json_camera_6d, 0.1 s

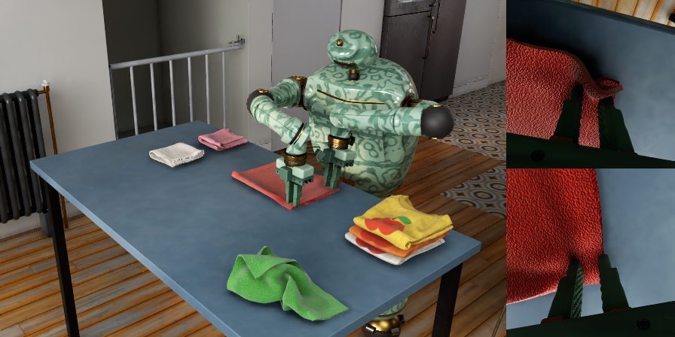R 117 94 1633, -1 92 40, 65 31 -70, 18. L 240 48 1738, -15 95 29, 64 32 -70, 17. Base. Camera 1553, 0 -92 -40
{"right": {"position": [0.117, 0.094, 1.633], "rotation": [0.764, -0.247, 0.596, 0.645, 0.313, -0.697], "gripper": 0.018}, "left": {"position": [0.240, 0.048, 1.738], "rotation": [0.758, -0.078, 0.648, 0.635, 0.315, -0.705], "gripper": 0.017}, "base": [0.000, 0.000, 0.000]}

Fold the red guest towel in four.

{"right": {"position": [0.114, 0.096, 1.637], "rotation": [0.764, -0.248, 0.596, 0.645, 0.313, -0.697], "gripper": 0.009}, "left": {"position": [0.238, 0.049, 1.741], "rotation": [0.759, -0.086, 0.645, 0.636, 0.313, -0.706], "gripper": 0.008}, "base": [0.000, 0.000, 0.000]}
